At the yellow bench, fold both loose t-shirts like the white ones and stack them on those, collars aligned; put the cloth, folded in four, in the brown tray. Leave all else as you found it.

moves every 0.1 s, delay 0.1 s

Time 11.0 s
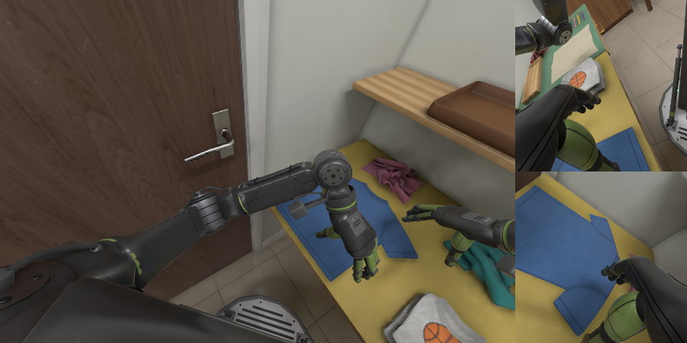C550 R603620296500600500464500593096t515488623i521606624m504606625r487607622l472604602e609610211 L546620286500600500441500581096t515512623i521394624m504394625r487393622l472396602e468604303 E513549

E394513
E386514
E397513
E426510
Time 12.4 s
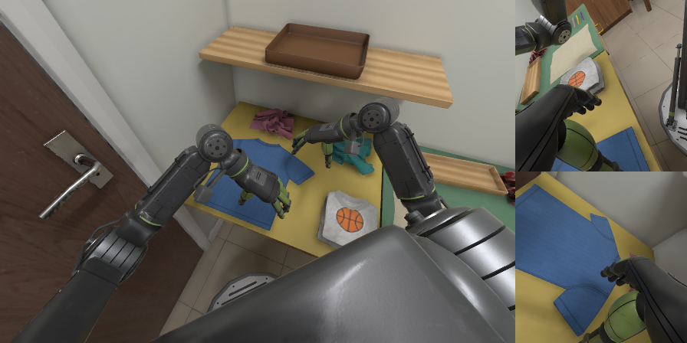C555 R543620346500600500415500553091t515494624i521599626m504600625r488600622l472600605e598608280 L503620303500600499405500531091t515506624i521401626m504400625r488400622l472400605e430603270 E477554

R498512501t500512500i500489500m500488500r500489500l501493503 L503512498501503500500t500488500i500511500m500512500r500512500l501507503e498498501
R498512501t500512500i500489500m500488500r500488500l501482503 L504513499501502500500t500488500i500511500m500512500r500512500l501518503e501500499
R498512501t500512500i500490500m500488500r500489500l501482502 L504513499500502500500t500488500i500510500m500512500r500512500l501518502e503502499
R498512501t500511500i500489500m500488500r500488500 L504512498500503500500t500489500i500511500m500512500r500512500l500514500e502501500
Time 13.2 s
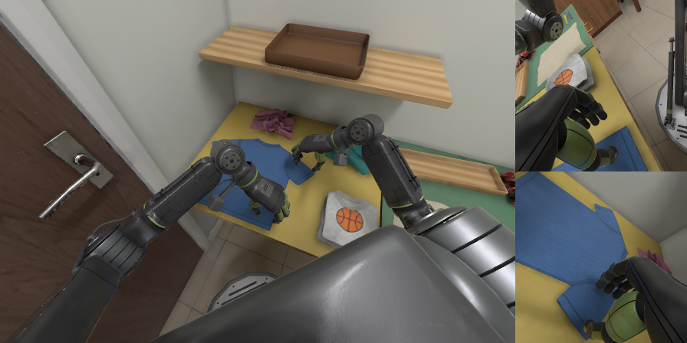C555 R541632347500600500416500554044t516519624i521578625m504579625r488577622l472578609e595612276 L507631303500600500407499538038t515480625i521426626m504427625r488426622l473425609e429602271 E477554

R499510499t500507500i500495500m500497500 L500511499t500497499i500505499m500503499
R500510499t500499500i500499500m500499500 L500510499t500498500i500501500m500501500
R500510499t500499500 L500510499
R500510499i500502500 L499510499
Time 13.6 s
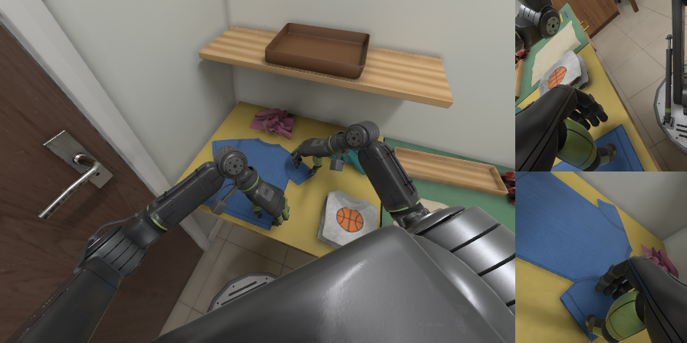C555 R541637348500600500416500554037t516522624i521573625m504575625r488575622l473577609e595613274 L507636303499600500408499539033t515477624i521430625m504429625r488428622l473426609e430603270 E477554

R499509499i500501500 L499509499
R499505499 L499505499
hold
hold
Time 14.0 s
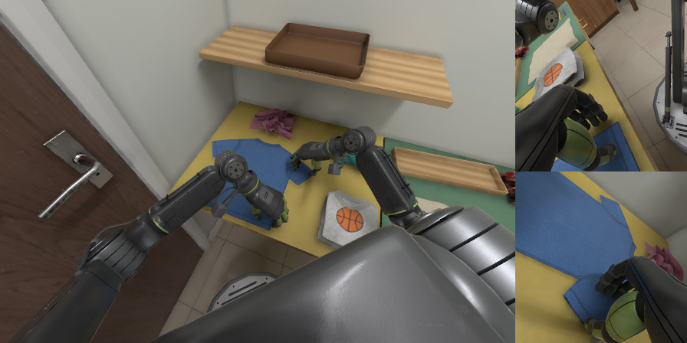C555 R541640348500600500416500554040t515520624i521574625m504575625r488575622l473577609e594614273 L507640303500600500408500539034t515478625i521429626m504429625r488428622l473426609e430604269 E477554

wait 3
R499497499 L500500499
R499497498
hold
hold
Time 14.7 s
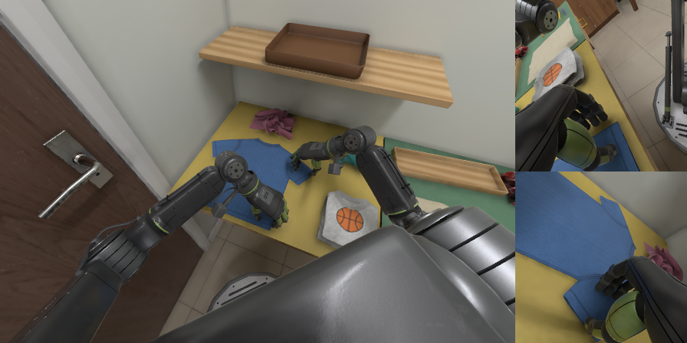C555 R541640347500600500416499554040t515520624i521574625m504575625r488575622l473577609e594614273 L507640303499600500408500539034t515478625i521429626m504429625r488428622l473426609e430604269 E477554

hold
Re505495502
Re516486504
Re522479506
Re523476507
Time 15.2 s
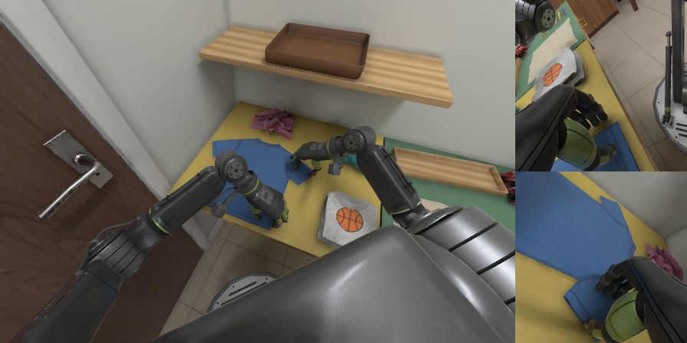C555 R541640347500600500416500554040t515520624i521574625m504575625r488575622l473577609e597611273 L507640303500600500408500539034t515478625i521429626m504429625r488428622l473426609e430604269 E477554

Re522474508
R499499499e518476508
Re510485505
R499499499500500500500 L499499499
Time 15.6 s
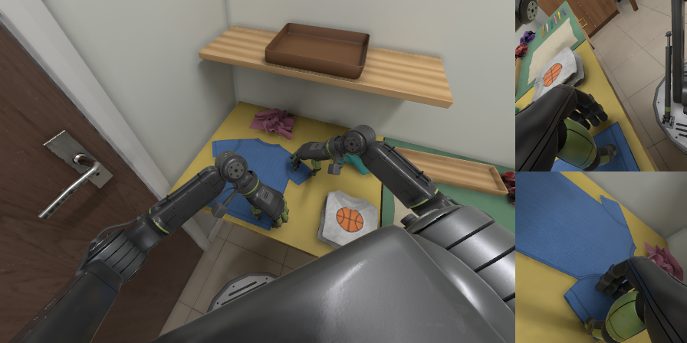C555 R541640347500600500416500554040t515520624i521574625m504575625r488575622l473577609e607601277 L507640303500600500408500539034t515478625i521429626m504429625r488428622l473426609e430604269 E477554

hold
hold
R500501500 L499502499
R499504500 L499505499
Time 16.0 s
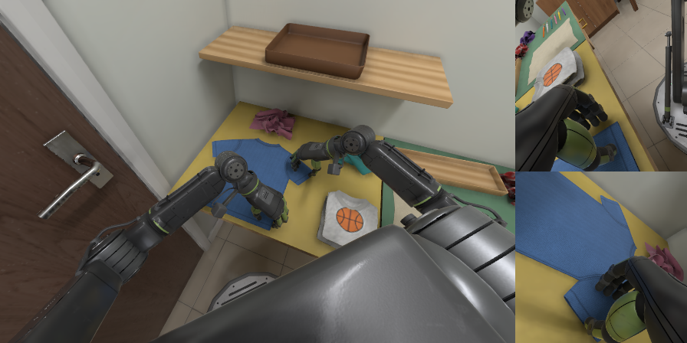C555 R541640347500600500416500554040t515520624i521574625m504575625r488575622l473577609e607599277 L507640303500600500408500539034t515478625i521429626m504429625r488428622l473426609e430604269 E477554

R498506499 L499506499
R498506499 L498506500
hold
hold
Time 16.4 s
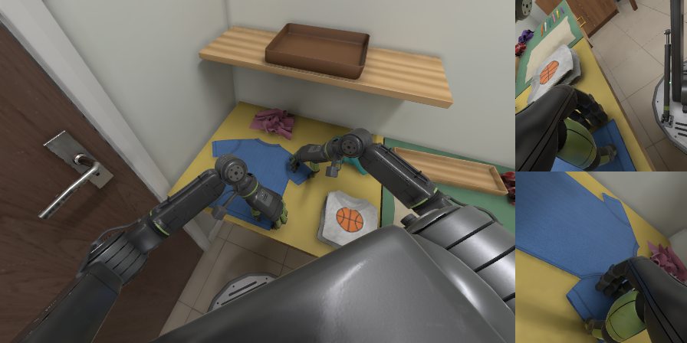C555 R540643347500600500416500554040t515520624i521574625m504575625r488575622l473577609e607601277 L506643303499600500408499539034t515478625i521429626m504429625r488428622l473426609e430605268 E477554

L500499499
R500499499
hold
R499501499 L500500499
R499502499 L500502499
hold
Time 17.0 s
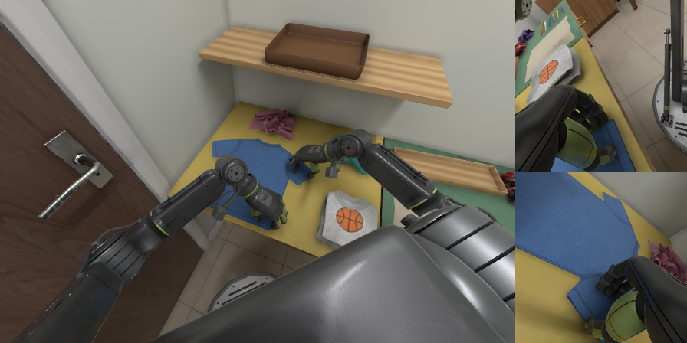C555 R540644347500600500416500554040t515520624i521574625m504575625r488575622l473577609e606601277 L507644303500600500408500539034t515478625i521429626m504429625r488428622l473426609e430605268 E477554

hold
hold
R500500500 L499502499
R500501500 L499503499
R499501499
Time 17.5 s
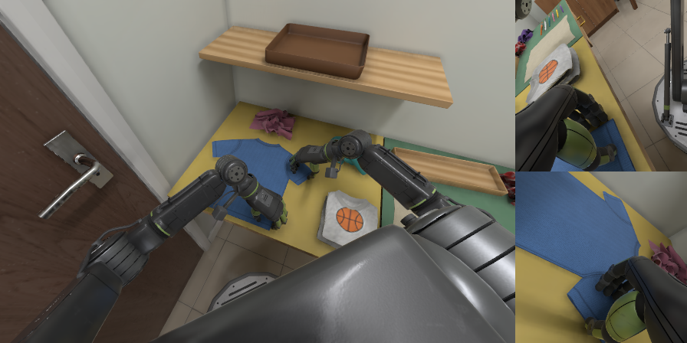C555 R541644348500600500416500554040t515520624i521574625m504575625r488575622l473577609e606601277 L507644304499600500408499539034t515478625i521429626m504429625r488428622l473426609e430605268 E477554

L499503499
Lt499499500
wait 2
R500500500 L499502499
R500501500 L499501499
R499501499
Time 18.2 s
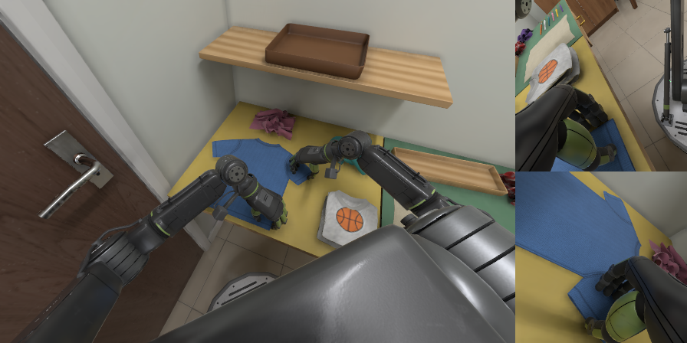C555 R541645348500600500416500554040t515520624i521574625m504575625r488575622l473577609e606601277 L507644304499600501408499539034t515478624i521429626m504429625r488428622l473426609e430605268 E477554

hold
hold
Rt500504500i500495500m500495500r500495500l500495500 Lt500495500i500506500m500505500r500505500l500505500
R499501500 L498501500
Rt500504500i500495500r500495500l500495500 Lt500495500i500507500m500505500r500505500l500505500
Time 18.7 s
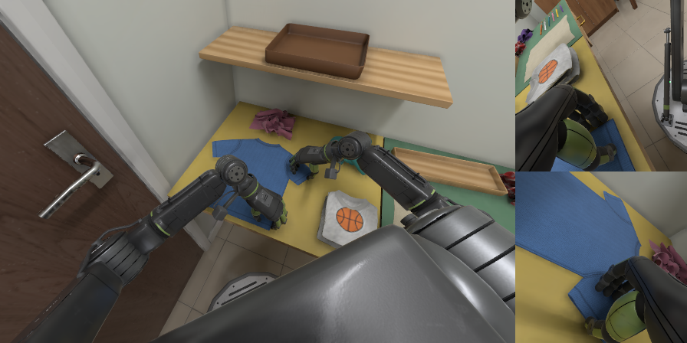C555 R540645348500600501416499554036t515521624i521572625m504572625r488573622l473574609e606601276 L507644304499600500408499539030t515477625i521432626m504431625r488430622l473428609e430605268 E477554

R499501500t500504500i500495500m500495500r500495500l500495500 L498501499t500495500i500507500m500505500r500505500l500505500
Ri500495500m500495500r500495500l500495500 L498501499t500495500i500507500m500505500r500505500l500505500
R499501500t500504500i500494500r500494500l500495500 Lt500495500i500507500m500505500r500505500l500505500
Rt499504500i500494500m500495500r500494500l500495500 L498501500t500494500i500507500m500505500r500505500l500505500
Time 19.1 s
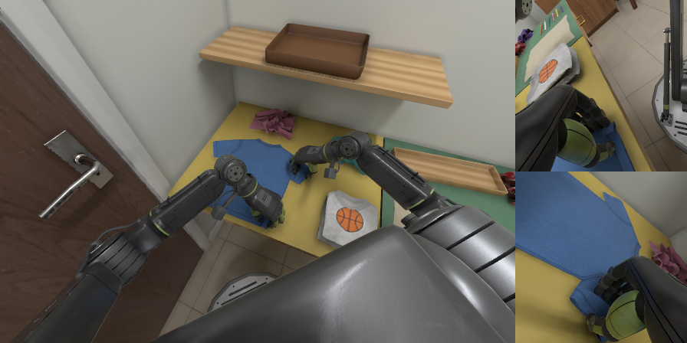C555 R540645348500600501416499554027t516525624i521567626m504567625r488567622l472568609e606602277 L506644304499600500408499539018t515472625i521440626m504437626r488437622l473434609e430605268 E477554

R499501499t499504500i500494500m500495500r500494500l500495500 Lt500494500i500507500m500505500r500505500l500505500
R499501499t500504500i500494500m500495500r500494500l500495500 L498501500t500494500i500507499m500506500r500506500l500505500
R499501499t500504500i500494500m500495500r500494500l500495500 Lt500494500i500508499m500506500r500506500l500505500
R499501500t500504500i500494500m500495500r500494500l500495500 L498502499t500493499i500506498m500506499r500506500l500505500
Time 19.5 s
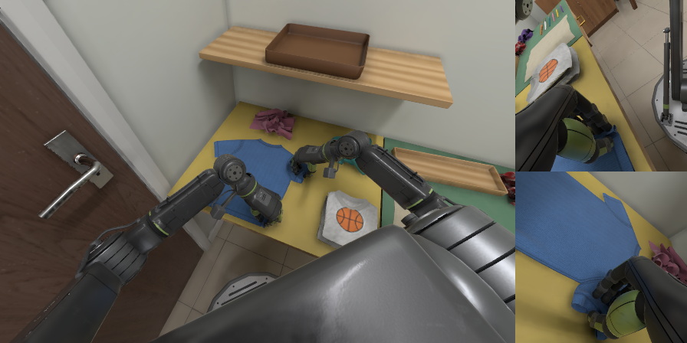C555 R540645348500600501416499554016t515530624i521560626m504561625r488559622l472562609e606602277 L506644304499600500408499539006t515467625i521448626m504444626r488443622l472441609e429605268 E477554

Rt500504500i500493499m500495500r500494500l500495500 L498502499t500493499m500506499r500506500l500505500
R499501499t500505500i500493499m500495500r500494500l500495500 L498502499t501497499m500506500r500506500l500505500
R499501499t500505500i500494499m500495500r500494500l500495500 L498502500i500501500r500506500l500505500
Rt500505500i500495500m500495500r500494499l500495500 Lt501495498i500503499m500500499l500505500
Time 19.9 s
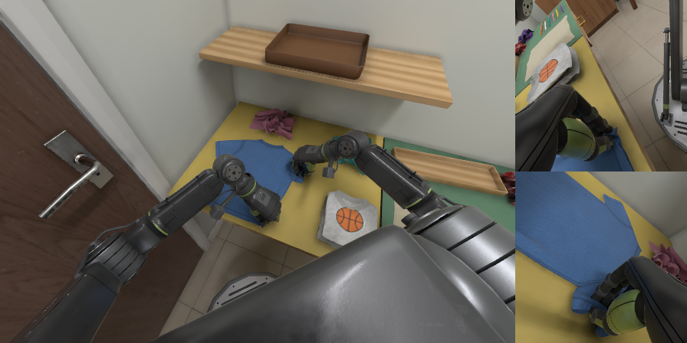C555 R539645349500600501416499554004t515534624i521553625m504555625r488552622l472556609e605602278 L505644304500600500408499539000t514466625i521452625m504449626r487450622l472447609e429605268 E477554

Rt500505500i500495499m500495500l500495500 Lt502482495i499508497m500502498
Rt500506500i500495499m500495500l501495500 Lt503471489i498515493m501505496
Rt500508499m500495500 Lt505464483i497520490m501509495
Rt501510497i499495498m500498499
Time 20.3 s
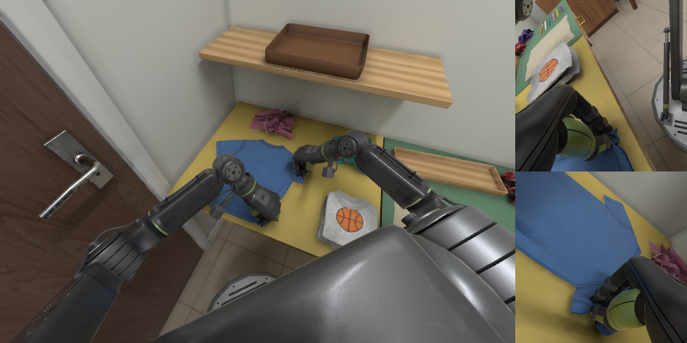C555 R539645349500600501416499554000t515536626i521550626m504550626r487547621l472550609e605602278 L505644304500600500408499539000t514463625i521450626m504449625r487453622l472451609e429605268 E477554

Rt502523491i498488495m500494497 L499501499
Rt504534484i497481492m501491495
Rt504536482i498479490m501490494
hold
Ri497481491m501490495
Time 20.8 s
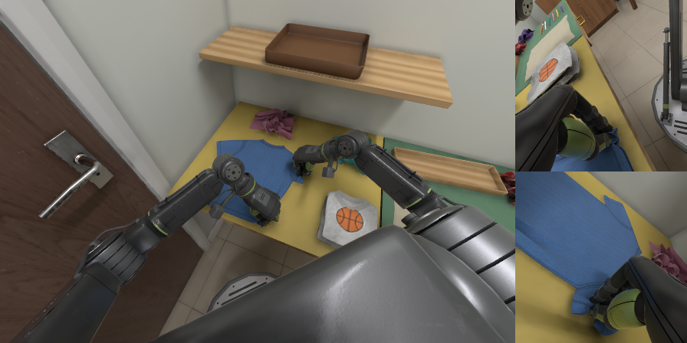C555 R539645349500600500416499554000t514538625i522550625m504549625r488547621l473548609e605602278 L505644304500600500408499539000t515462624i521450626m505449625r487453622l472451609e429605268 E477554

hold
hold
hold
R499500499
R498492500 L498497499
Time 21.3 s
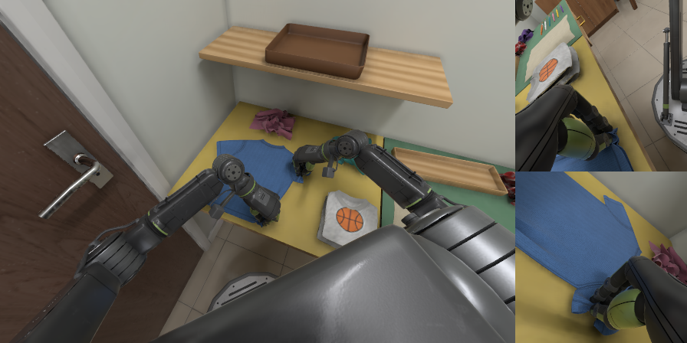C555 R539645349500600500416500554000t515539625i522550626m505550626r488547621l473548609e605602278 L505644304500600500408500539000t515462624i521450626m505449625r487453622l472451609e429605268 E477554

R496483501 L497493499
R495478501 L497490500
R494478501 L497490500
R492481502 L497491500
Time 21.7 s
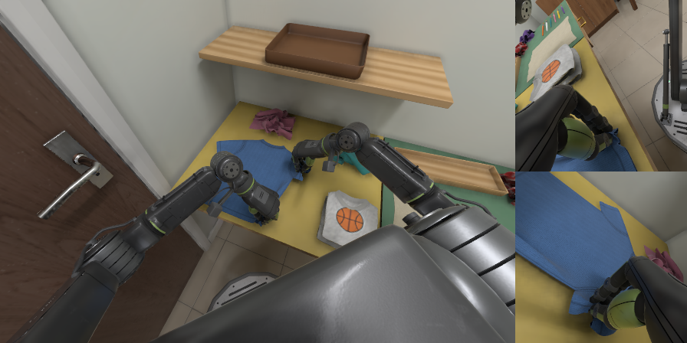C555 R537638349500600500416500554000t515539625i522550626m505550626r488547621l473548609e605600280 L504641304500600500408499539000t515462624i521450626m505449625r487453622l472451609e428605268 E477554

R490484503 L496493500
R489485504 L495493501
R488485503 L495493501
R488485503 L495494501
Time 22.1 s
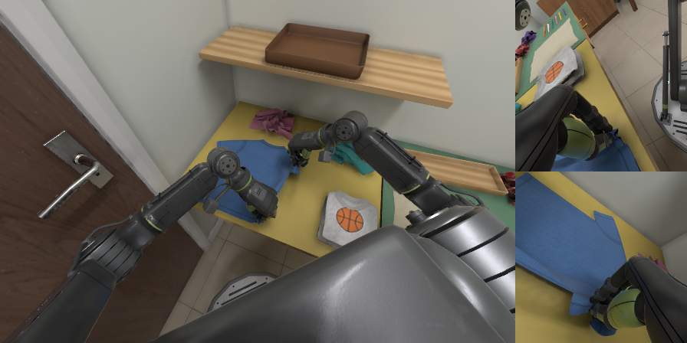C555 R533631351500600500416500554000t515539625i522550626m505550626r488547621l473548609e604599285 L502638305500600500408500539000t515462624i521450626m505449625r487453622l472451609e427603269 E477554

R488485503500499500500 L495495501
R486488505500497500500 L495495501
R483491506500495500500 L494496501
R482493506500494500500 L494497501
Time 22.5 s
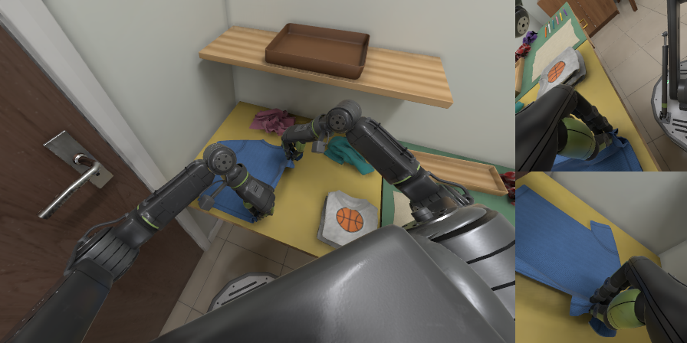C555 R527626353500600500414500552000t515539625i522550626m505550626r488547621l473548609e600599291 L500636306499600500408499539000t515462624i521450626m505449625r487454622l472451609e426602269 E477554

R482493506501494500500 L494497501
R482493505500494500500 L494497501
R484493505500495500500 L494497501
R490495503500497500500 L496498501
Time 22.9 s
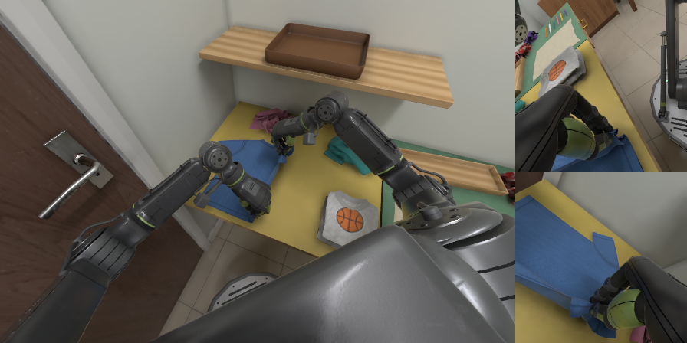C555 R520623356500600500410500543000t515539625i522550626m505550626r488547621l473548609e593600298 L498635307500600500408500539000t515462624i521450626m505450625r487454622l472451609e424602269 E477554

hold
hold
hold
hold
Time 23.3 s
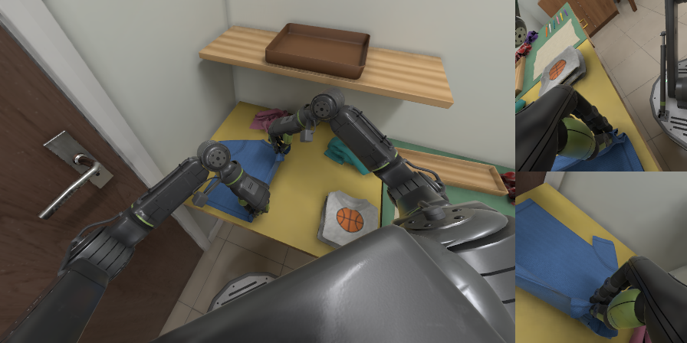C555 R518623357500600500409500542000t515539625i522550626m505550626r488547621l473548609e591600300 L497635307500600500408500539000t515462624i521450626m505450625r487454622l472451609e424601269 E477554

R497503500 L499500499
R494507501 L498501499
R493508502 L498502499
R493508502 L498503499
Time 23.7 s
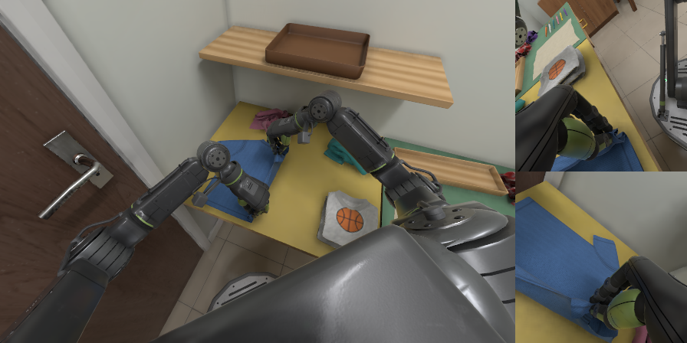C555 R517625358500600500409500542000t515539625i522550626m505550626r488547621l473548609e590601301 L497636307500600500408500539000t515462624i521450626m505450625r487454622l472451609e424602269 E477554

R493509501 L498503500
R493509501 L498502500
R493509501 L498502499
R494508502 L498502499
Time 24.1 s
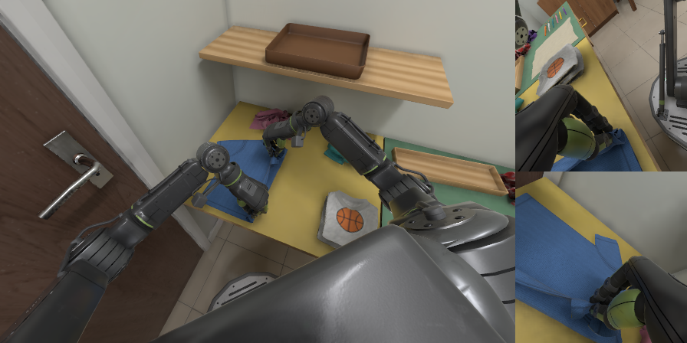C555 R514630359500600500409500542000t515539625i522550626m505550626r488547621l473548609e587603301 L496637308500600500408500539000t515462624i521450626m505450625r487454622l472451609e424602269 E477554

R494508502 L499502499
R493508501 L499503499
R493508501 L498503500
R493508502501499500500 L498502500
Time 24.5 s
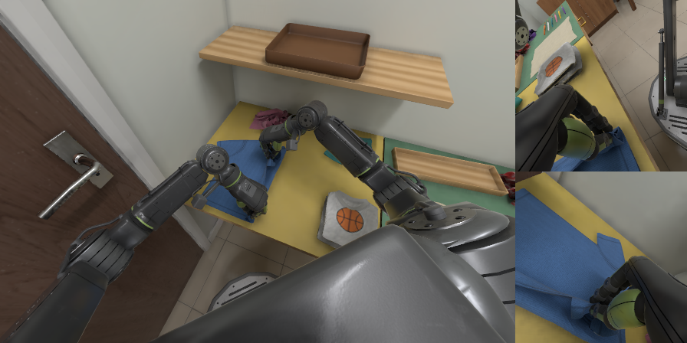C555 R511634360500600500409500542000t515539625i522550626m505550626r488547621l473548609e585605301 L496639308500600500408500539000t515462624i521450626m505450625r487454622l472451609e424602268 E477554

R493508502501496500500 L498502500
R492508502500494501500 L498502499
R492509502500493501500 L497502499
R493508502501493500500 L497502500
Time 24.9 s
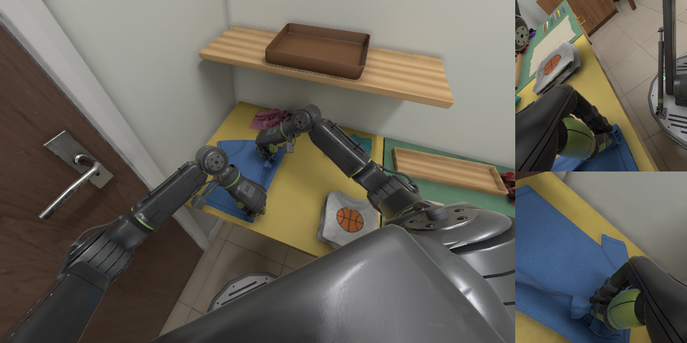C555 R508638361500600500407500536000t514539625i522550626m505550626r488547621l473548609e582606302 L495640308500600500408500539000t515462624i521450626m505450625r487454622l472451609e423603268 E477554

R496504500501495500500
R499500499500498500500 L500500499
R500499499
hold
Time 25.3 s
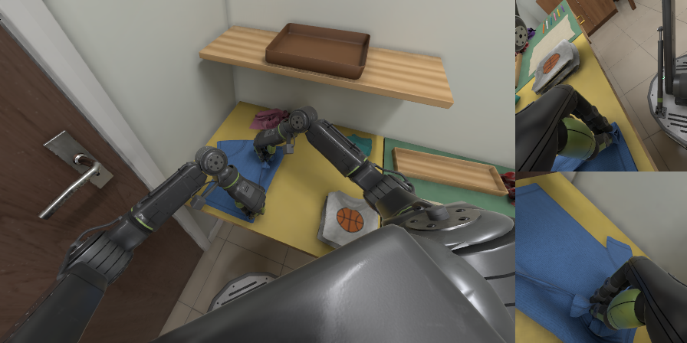C555 R507640362500600500405500530000t514539625i522550626m505550626r488547621l473548609e580606303 L495641308500600500408500539000t515462624i521450626m505450625r487454622l472451609e423603267 E477554

hold
R502499498
R505499497
R506498496 L501499498
R506498496
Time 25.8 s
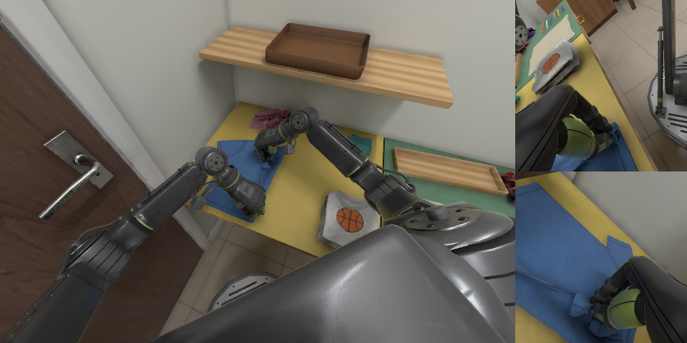C555 R508640362500600500405500530000t514539625i522550626m505550626r488547621l473548609e581606302 L495641308500600500408500539000t515462624i521450626m505450625r487454622l472451609e423603267 E477554

hold
hold
hold
R498499500t504530486i498484493m500493496r500503501l499503500 Lt504471486i498517492m500506496r500497500l500498500
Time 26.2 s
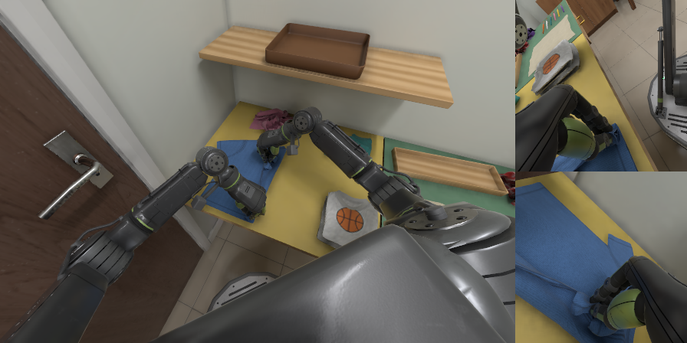C555 R509640361499600500405499530000t514539625i522550626m505550626r488547621l473548609e582606301 L495641308500600500408500539000t515462624i521450626m505450625r487454622l472451609e423603268 E477554

R497499500t502511495i499502500m499506499r500508501l496512502 L498499500t502488495i499502498m499495499r499490501l498491501
R497499500t501488500i500517501m499519500r499524501l498521501 L497499500t501509499i500484500m500486500r499482501l499479501
R497499500t501479500i501522500m499522500r499529501l501524500 L497498500t501517501i500480500m500483501r500481500l500478500
R497499500t501474501i500521499m500518500r500520500l502515499 L497499500t501521501i500480499m500485500l502485499
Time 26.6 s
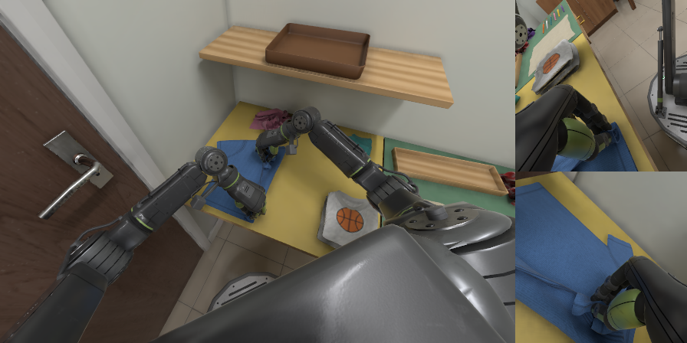C555 R509640361500600500405500530000t514540623i521555626m504557625r487556622l470559611e582606302 L495641308500600500408500539001t514461623i521446626m504444624r487444623l470442610e423603267 E477554

R496499499t500486500i500513499m500510500r501508499l501508499 L497499500t500513501i500489500m500489501r501492499l501493499
R496498500l501505499 L497499500t500504500m500495500r500494499l501497500
R497498500i500501500 L497499500
R497499500t500501500 L497499500t500499500i500501500
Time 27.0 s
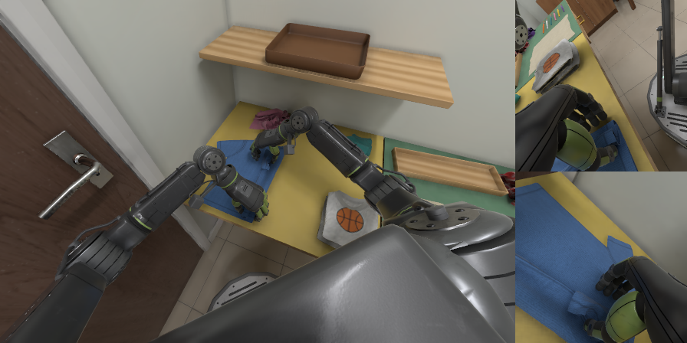C555 R507640362500600500405500530043t515517624i521576625m504575626r487576622l472576610e580606303 L494641309500600500408500539038t515480624i521427625m504428625r487430622l472426609e423603267 E477554

R497499500 L497499500r500499500
R497498500
R496498500 L498499500
R496499500 L497499500
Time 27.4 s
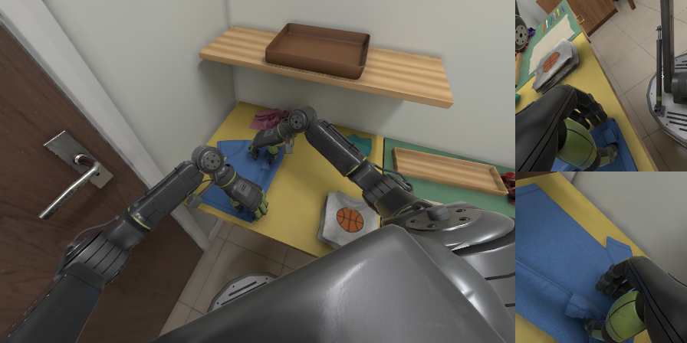C555 R506640362500600500405500530042t515518624i521575626m504575626r488576622l473578609e579606303 L493641309500600500408500539036t515479624i521428625m504428625r487427621l473425610e422603267 E477554

R497499500 L497499500
R497499500 L497499499
R497498500 L497499499
hold
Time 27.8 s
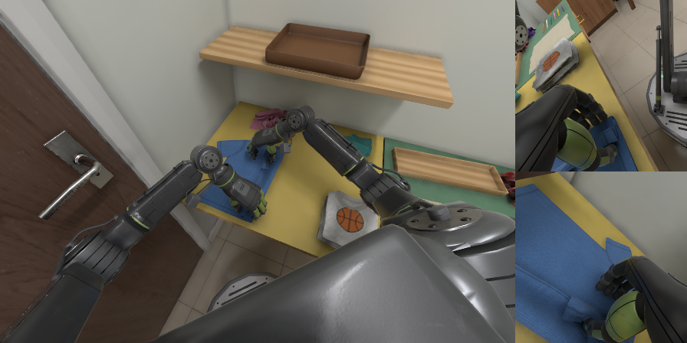C555 R505640363500600500405500530042t515518624i521575626m504575626r488576622l473578609e578606304 L491641310499600500408499539036t515479624i521428625m504428625r487427621l473425610e422602267 E477554

R499499499
hold
hold
hold
L500499499e508508496
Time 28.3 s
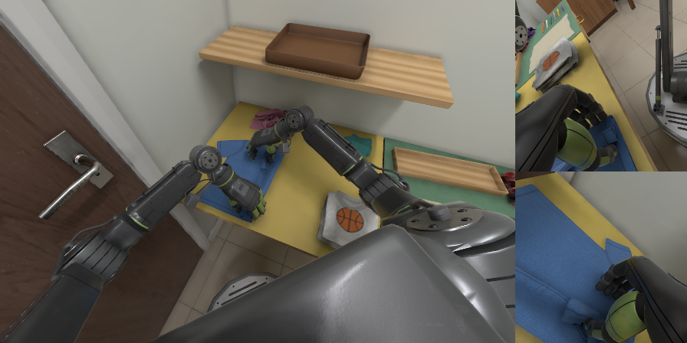C555 R504640363500600500405500530042t515518624i521575626m504575626r488576622l473578609e578606304 L491641310499600500408500539036t515479624i521428625m504428625r487427621l473425610e421602267 E477554

Le516516491
Le520518490
Le522517490
Le523516490
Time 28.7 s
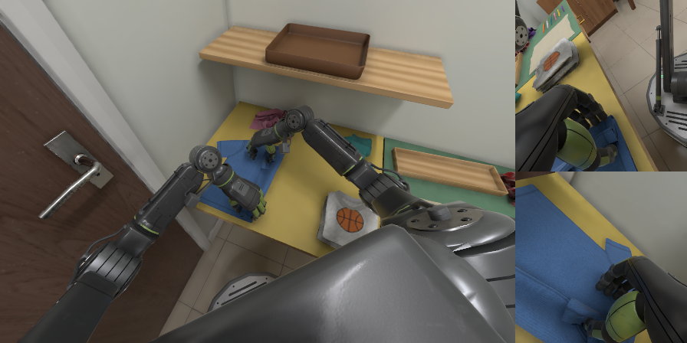C555 R504640363500600500405499530042t515518624i521575626m504575626r488576622l473578609e578606304 L491641310500600500408500539036t515479624i521428625m504428625r487427621l473425610e427608264 E477554

L500499499500500500500e518511493
Le509504497
hold
hold
